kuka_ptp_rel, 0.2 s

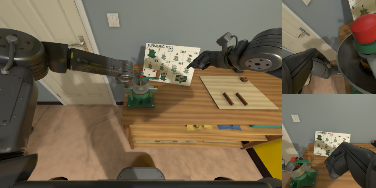R joints 126 75 -107 130 77 -56 96, 486 -201 364, 21 60 -77, 94 -34 -1, 0, tips 18 37 67, 15 40 105, 5 37 62, -8 34 56, -19 33 50. L joints 110 20 -124 98 68 -71 113, 577 97 169, 0 -1 -100, -88 -48 1, 4, tips 29 -29 102, 13 -53 105, 5 -38 53, -8 -36 47, -18 -35 43. Torso joints 730. Base. Head 0 49. Camera 138 -1 598, 65 0 -76, 0 -100 0

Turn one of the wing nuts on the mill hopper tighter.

R: PTP_REL {A1 -0.01, A2 0.05, A3 -0.01, A4 -0.06, A5 0.05, A6 0.04, A7 -0.11}
R: GRIP(0.5)
L: PTP_REL {A1 1.35, A2 -1.55, A3 -0.66, A4 -1.18, A5 3.16, A6 -1.51, A7 2.50}
L: GRIP(17.9)
L: SET_thumb({thumb_x -9.0, thumb_y 12.4, thumb_z 2.0})
L: SET_index({index_x -1.0, index_y -11.0, index_z -0.1})
L: SET_middle({middle_x 0.1, middle_y -0.5, middle_z 1.6})
L: SET_ring({ring_x 0.1, ring_y -0.7, ring_z 3.1})
L: SET_little({little_x -0.3, little_y 0.0, little_z 1.1})
SET_base({forward 0.0, left -0.1, turn_left 0.05})
